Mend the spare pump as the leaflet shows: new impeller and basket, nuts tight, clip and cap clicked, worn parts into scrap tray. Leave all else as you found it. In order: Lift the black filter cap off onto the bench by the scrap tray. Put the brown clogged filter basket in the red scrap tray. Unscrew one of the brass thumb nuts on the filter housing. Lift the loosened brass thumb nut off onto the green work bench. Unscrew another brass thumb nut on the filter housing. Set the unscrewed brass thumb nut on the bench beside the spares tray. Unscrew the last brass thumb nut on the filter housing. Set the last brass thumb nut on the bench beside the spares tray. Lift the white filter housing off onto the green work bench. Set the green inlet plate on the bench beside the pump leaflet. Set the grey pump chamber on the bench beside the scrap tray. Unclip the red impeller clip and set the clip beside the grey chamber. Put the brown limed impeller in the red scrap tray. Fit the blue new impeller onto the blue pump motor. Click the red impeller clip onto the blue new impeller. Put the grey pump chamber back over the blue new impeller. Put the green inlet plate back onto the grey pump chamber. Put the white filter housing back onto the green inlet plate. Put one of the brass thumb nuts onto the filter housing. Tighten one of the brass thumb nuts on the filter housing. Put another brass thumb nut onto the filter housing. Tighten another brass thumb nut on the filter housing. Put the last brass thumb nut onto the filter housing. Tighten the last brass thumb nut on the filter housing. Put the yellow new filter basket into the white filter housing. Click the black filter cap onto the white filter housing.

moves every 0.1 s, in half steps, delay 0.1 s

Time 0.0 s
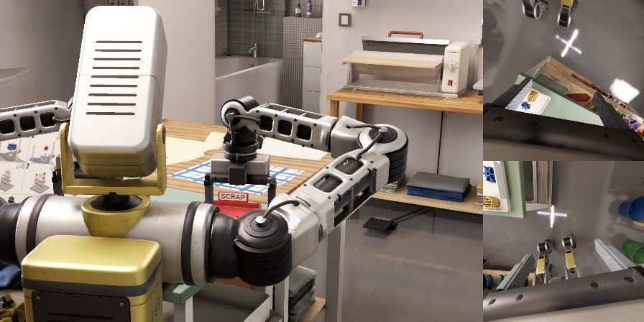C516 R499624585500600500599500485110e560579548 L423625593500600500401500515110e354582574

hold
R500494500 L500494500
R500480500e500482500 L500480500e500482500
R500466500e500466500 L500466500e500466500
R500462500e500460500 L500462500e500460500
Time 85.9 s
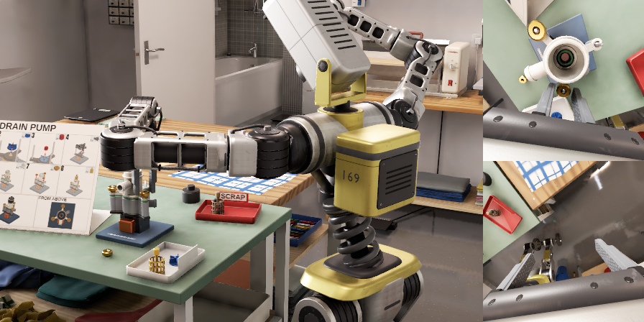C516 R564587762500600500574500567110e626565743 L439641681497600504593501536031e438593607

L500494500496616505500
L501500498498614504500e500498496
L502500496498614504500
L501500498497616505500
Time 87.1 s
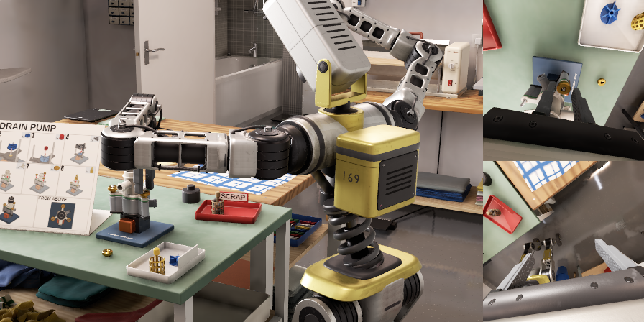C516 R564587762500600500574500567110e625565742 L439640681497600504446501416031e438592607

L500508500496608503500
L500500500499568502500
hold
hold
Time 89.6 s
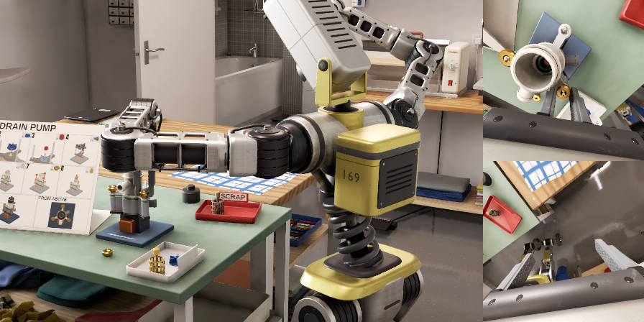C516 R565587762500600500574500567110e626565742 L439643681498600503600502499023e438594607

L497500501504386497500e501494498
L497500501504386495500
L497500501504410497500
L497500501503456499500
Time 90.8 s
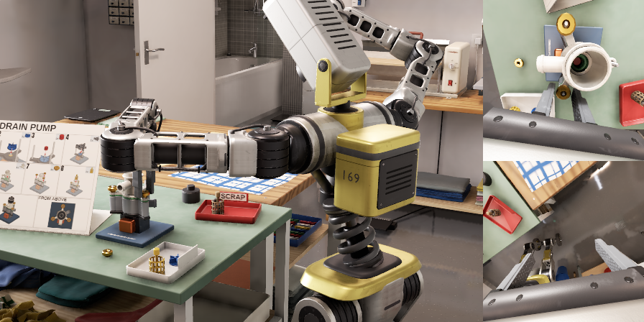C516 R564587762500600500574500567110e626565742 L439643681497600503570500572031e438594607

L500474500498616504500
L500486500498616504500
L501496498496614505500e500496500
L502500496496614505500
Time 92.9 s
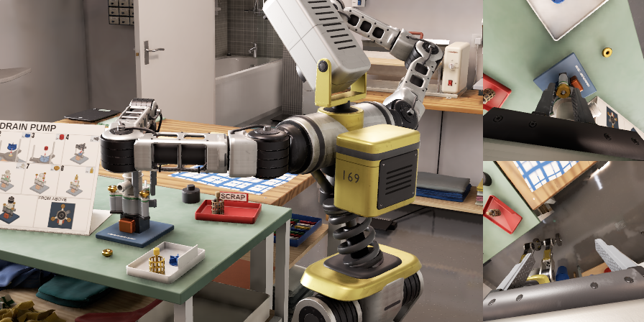C516 R564587762500600500574500567110e626565742 L439643681497600504404498474031e438594607

L500500500500500500469
hold
hold
hold
L498500499500474500500
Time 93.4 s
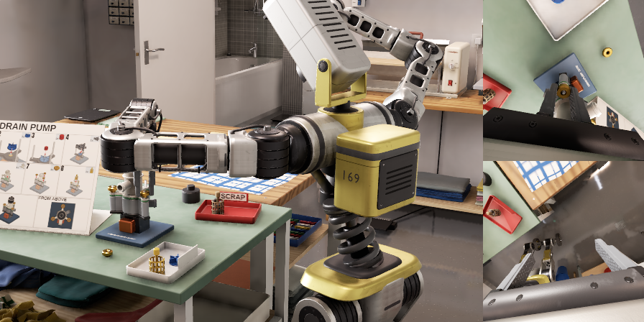C516 R564587762500600500574500567110e626565742 L439643681497600504403498474023e438594607

L498500499501428498500
L498500499502396496500
L498500499504386495500
L498500499504384495500
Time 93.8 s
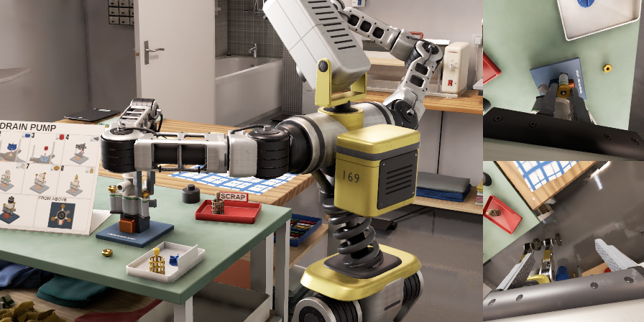C516 R565587762500600500574500567110e626565742 L439643681497600503425499434023e438594607

L500500500504384495500
L500500500506384496500e500498496
L500500500506384496500
L500500500506386496500
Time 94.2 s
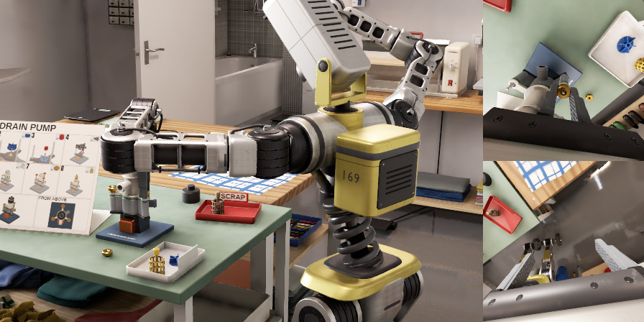C516 R564587762500600500574500567110e626565742 L439643681497600502503502400023e438594608

L499500502506386496500
L499500502508384497500
Re500502500 L499500502507384499500e501496494
L499500502505384498500
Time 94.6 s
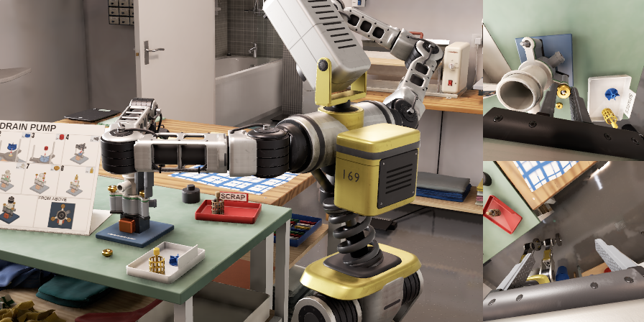C516 R564587762500600500574500567110e626565742 L439643681498600502579503438023e438595607

L499500502505384498500
L499500502505386498500
L497500501505386498500
L497500501505384498500
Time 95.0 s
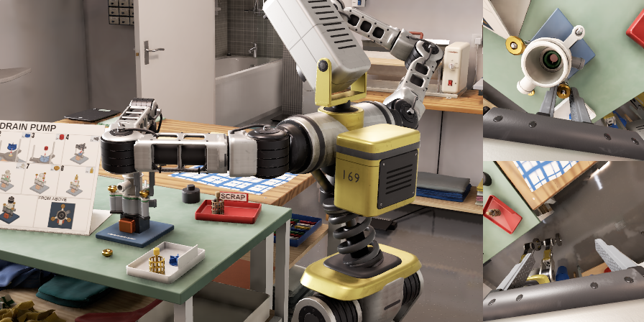C516 R564587762500600500574500567110e626565743 L439643681497600503598502520023e438595607

L496500503504384497500e500496500
L496500503504410497500
L497500501503456499500
L497500501503488499510
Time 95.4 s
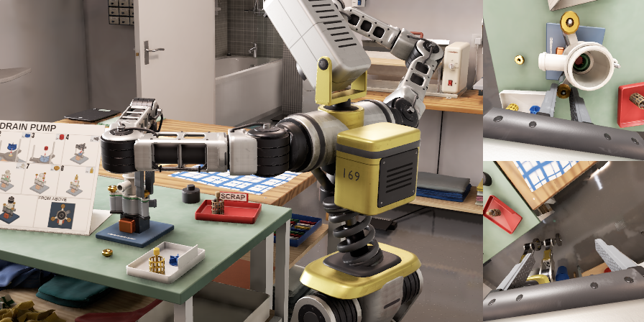C516 R565587762500600500574500567110e626564743 L439643681497600503554499584023e438594607

L497500501503500499508
hold
L500500500
L500500500499526502500
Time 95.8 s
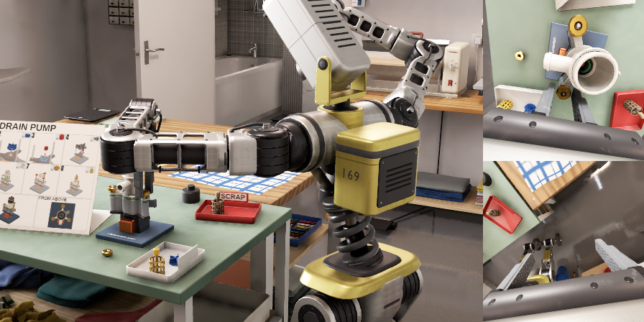C516 R564587762500600500574500567110e626565743 L438643681497600504549498587031e438594607

L500500500496572503500
L500492500496604503500
L500476500496614503500
L500472500498616504500
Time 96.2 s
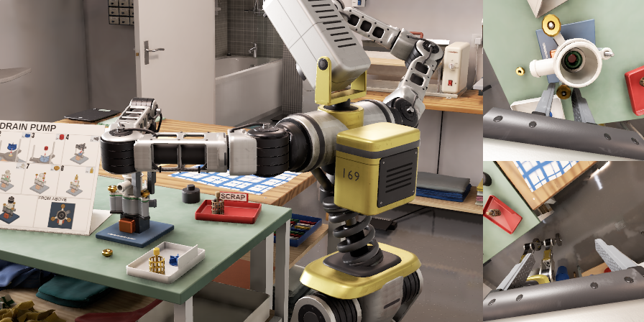C516 R564587762500600500574500567110e626565743 L438643681497600503583501556031e438594607

L500484500498616504500e501490498
L501498498496616505500e500494500
L501500498496614505500
L503500499496614503500
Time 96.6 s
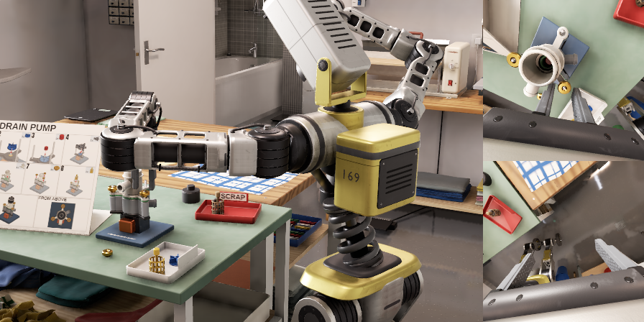C516 R564588762500600500574500567110e626565743 L438639681497600504598504482031e438593607

L501500498496616503500
L500500500496616503500
L499500502496614503500
L498500504498614504500e501494503
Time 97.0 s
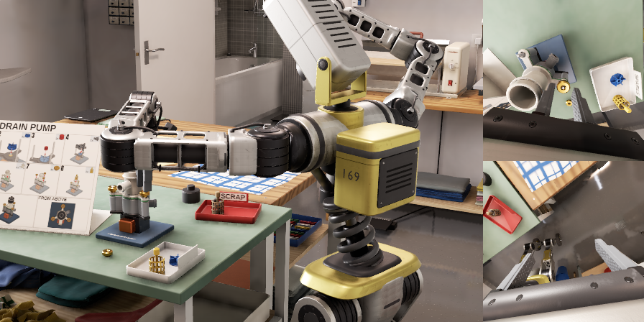C516 R564587762500600500574500567110e626565743 L439639680497600503540504408031e438593607

L499500502497616505500
L498508499496616505500
L500526500496616503500
L500528500496614503500
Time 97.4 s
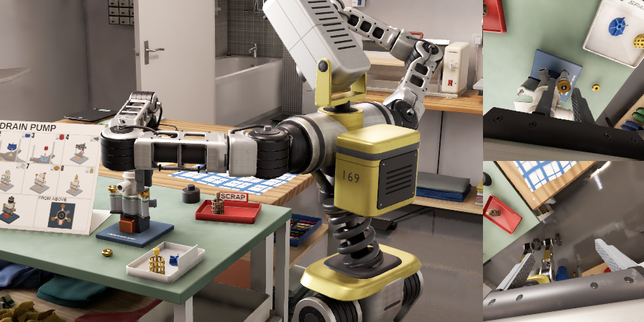C516 R564587762500600500574500567110e626565743 L438639681497600503455502411031e438593607

L500514500497614505500
L500502500498590504500
L500500500499544502500
hold
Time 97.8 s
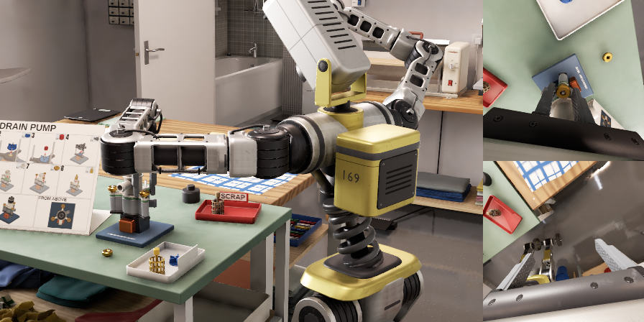C516 R564587762500600500574500567110e626565742 L439643681497600504405498469031e438595607

hold
hold
L500500500500500500469
hold
hold
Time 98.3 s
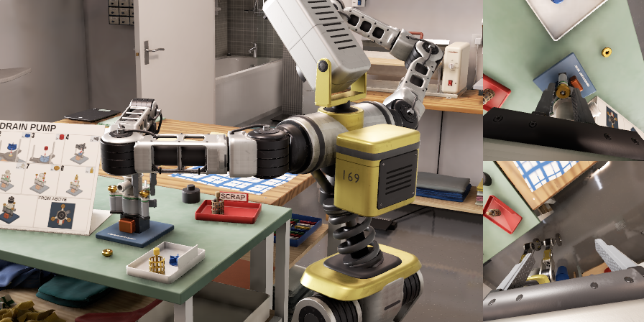C516 R564587762500600500574500567110e626565743 L438643681497600504403498474029e438595607

hold
L498500499500472500500
L498500499501426498500e502494501
L498500499502396496500
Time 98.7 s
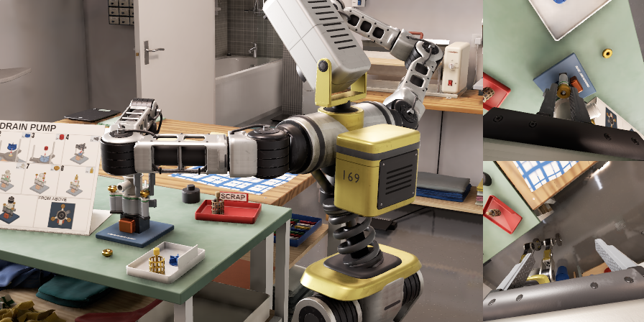C516 R565587762500600500574500567110e626565743 L439643681497600504406498467023e438595607

L498500499504386495500
L498500499504382495500
L500498500504382495500
L500498500504384495500e499496497
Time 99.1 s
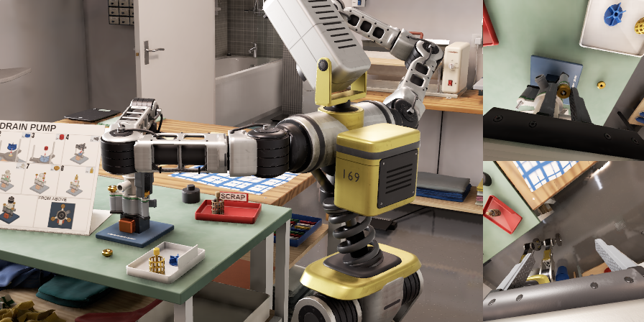C516 R565587762500600500574500567110e626565743 L439643681497600503450501413023e438595607

L500498500506384496500
L500498500506384496500
L500498500506384496500
L499498502506384496500
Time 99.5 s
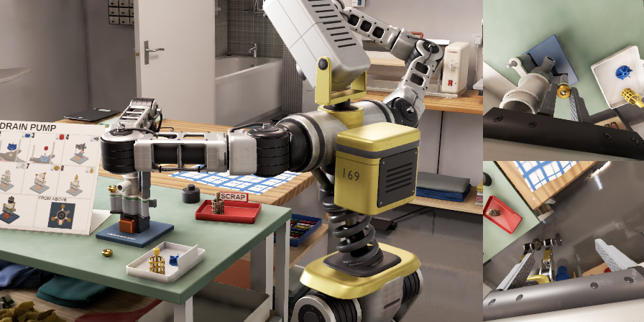C516 R564587762500600500574500567110e626565743 L439643681497600502535503406023e438595608

L499498502505386498500e498498495
L499498502505386498500
L499498502505384498500
L499498502505384498500
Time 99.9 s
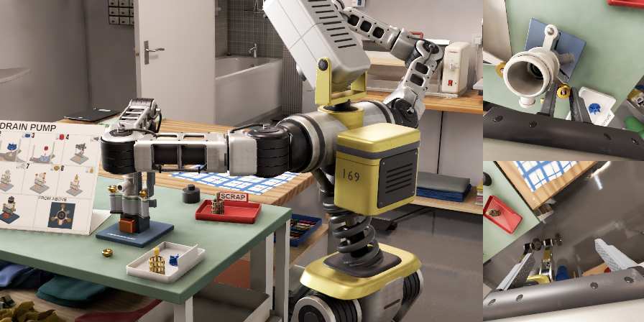C516 R564587762500600500574500567110e626565743 L439643681498600502597502477023e438595607

L497498501504384500500e499496497
L497498501504384497500
L497498501504384497500
L497498501503412499500
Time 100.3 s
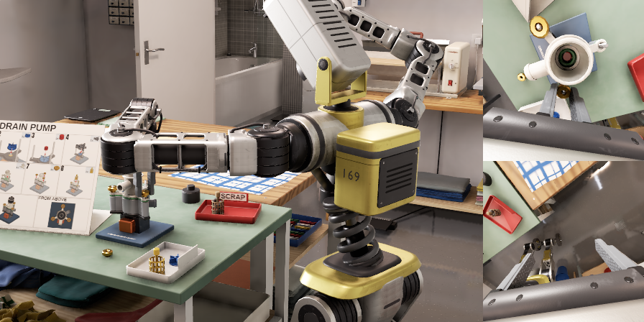C516 R565587762500600500574500567110e626565743 L439643681498600503580500560023e438595607

L497498501503458499500
L497498501503488499510
L497498501503498499508
hold
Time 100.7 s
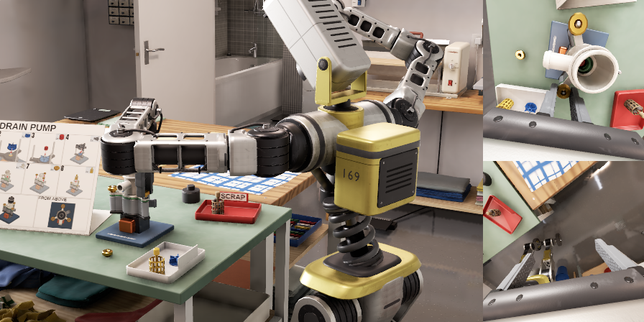C516 R565587762500600500574500567110e626565743 L439643681497600503549499587033e438595607

L500502500
L500502500499528502500
L500502500498574504500
L502492501496604503500
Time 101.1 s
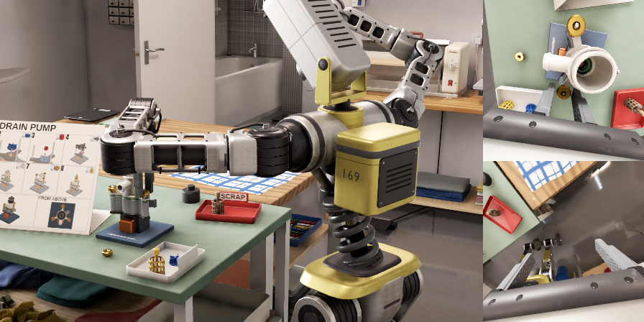C516 R564587762500600500574500567110e626565743 L438643681498600503551498586031e438595607

Re498500499 L500476500496614503500e500484500
L500472500498616504500
L500484500498614504500
L501496498496614503500
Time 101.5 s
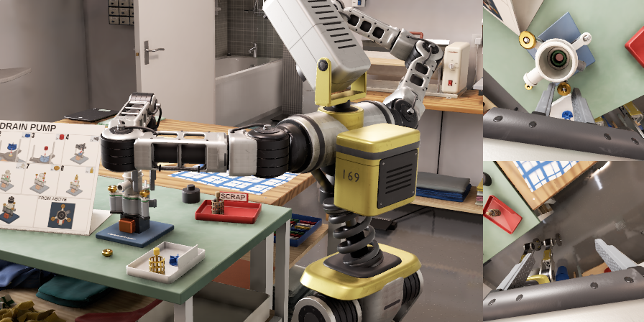C516 R564587762500600500574500567110e626565742 L438640681497600503597502526031e438593607

L502500496496616505500
L501500498497616505500
L501500498496614503500
L500502500496614503500
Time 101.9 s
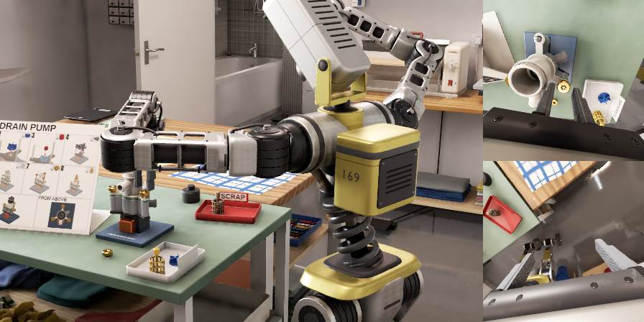C516 R564587762500600500574500567110e626565742 L439638680497600503575505434031e438594607

L498502504496616503500e501494503
L498500504496616503500
L499498502498616504500
L500508500498614504500
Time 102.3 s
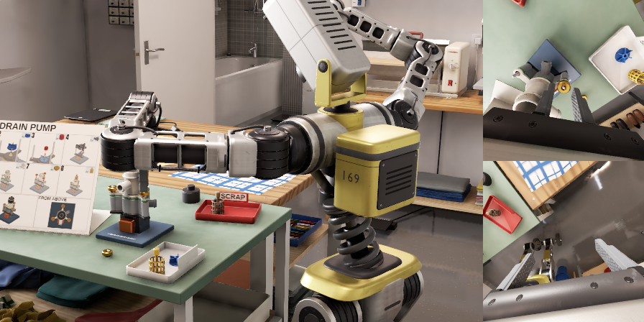C516 R564588762500600500574500567110e626565742 L438639681497600503498503400031e438593607

L500526500496614505500
L500528500496616505500
L500514500496616503500
L500502500499588502500e502494496
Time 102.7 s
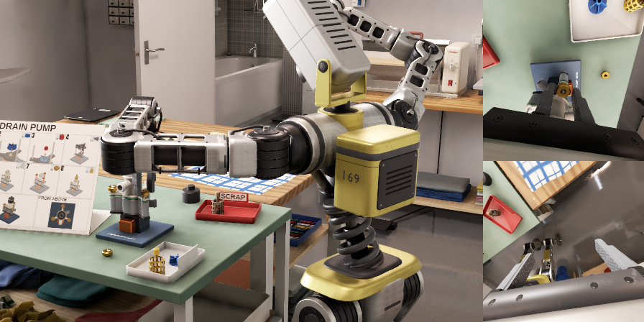C516 R564587762500600500574500567110e626565742 L439643681497600503422500438031e438595607

L500498500499542502500
hold
hold
L500500500500500500500
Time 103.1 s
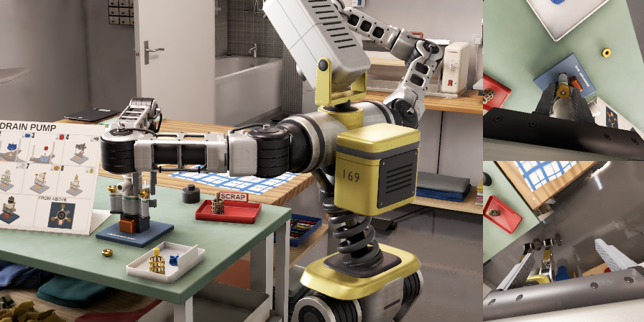C516 R564587762500600500574500567110e626565742 L439643681497600503404498474031e438594607

hold
hold
L500502500500500500469
hold
hold
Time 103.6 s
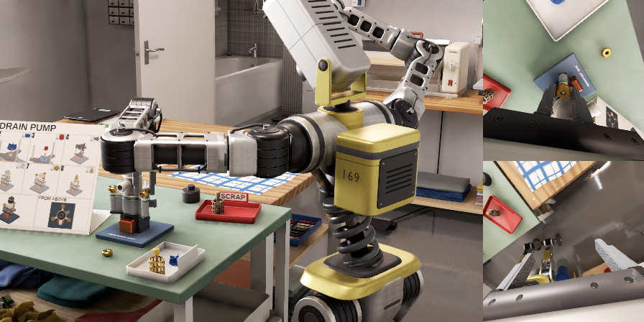C516 R564587762500600500574500567110e626565742 L439643681497600503403498474023e438594607

hold
L498502499500474500500
L498502499501428498500
L498502499504396497500
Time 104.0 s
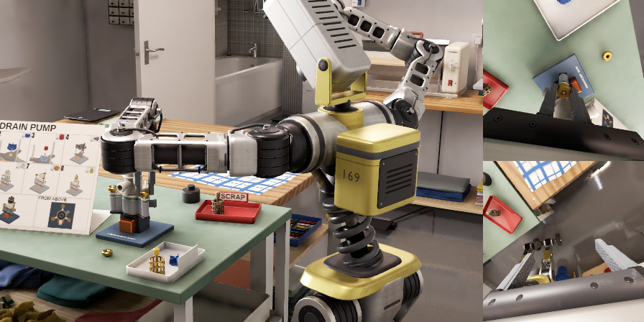C516 R565587762500600500574500567110e626565742 L439643681497600503409498459023e438594607

L498502499504388495500
L498502499504386495500
L500502500504386495500
L500502500504386495500
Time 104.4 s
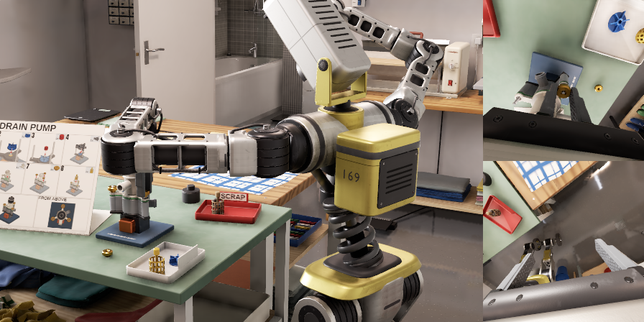C516 R565587762500600500574500567110e626565742 L439643681497600502470501405023e438595607

L500502500506386496500e498498495
L500502500506386496500
L500502500506386496500
L499502502506386496500
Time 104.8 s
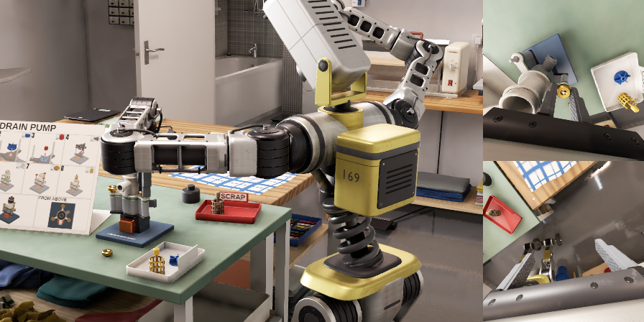C516 R565587762500600500574500567110e626565742 L439643681497600502553503415023e438595608

L499502502506386496500
L499502502505384498500e499498493
L499502502505384498500
L499500502505386498500
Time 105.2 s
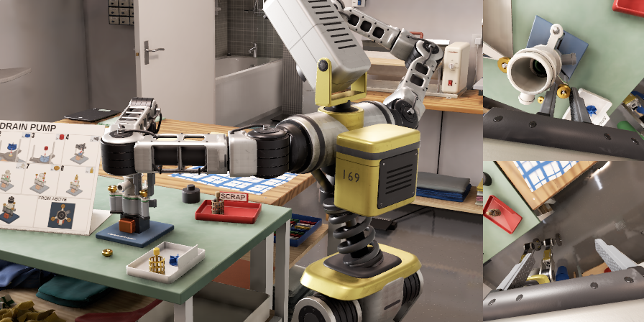C516 R564587762500600500574500567110e626565742 L439643681498600502599503486023e438595607

L497500501505386498500
L497500501504386497500
L497500501504386497500
L497500501504386495500e499496497
